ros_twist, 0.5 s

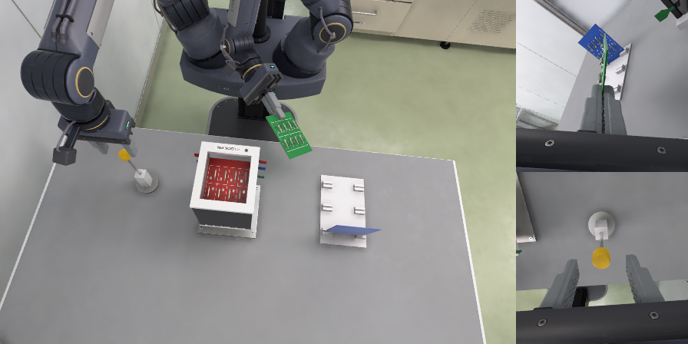R 525 -249 1072, -1 0 -100, 0 -100 0, 50. L 352 85 994, 80 57 -18, 18 -53 -83, 0. Base. Camera 795 41 1665, -39 1 -92, -9 99 4

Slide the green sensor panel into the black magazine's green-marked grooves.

right_twist: {linear: {x: 0.000, y: 0.000, z: 0.000}, angular: {x: 0.00, y: 0.00, z: 0.00}}
right_gripper: {position: 0.050}
left_twist: {linear: {x: -0.027, y: -0.128, z: -0.052}, angular: {x: 0.85, y: -0.01, z: -0.92}}
left_gripper: {position: 0.000}
cmd_vel: {linear: {x: 0.000, y: 0.000}, angular: {z: 0.000}}
